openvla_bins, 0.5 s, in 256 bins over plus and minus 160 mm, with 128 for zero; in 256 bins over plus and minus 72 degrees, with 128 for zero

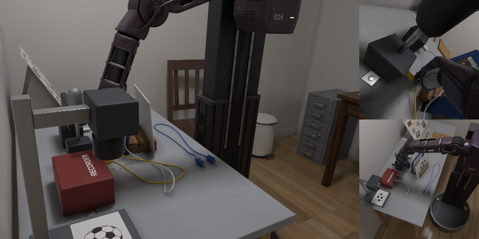R -240 79 918, 6 91 40, -48 -33 81, 0, tips 11 34 106, 18 47 107, 3 39 104, -11 38 102, -24 40 92. Base. Camera 445, 4 -94 -35

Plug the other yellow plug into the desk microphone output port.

126 128 126 128 128 128 0 128 128 128 128 128 128 128 127 128 128 128 128 128 128 128 128 128 128
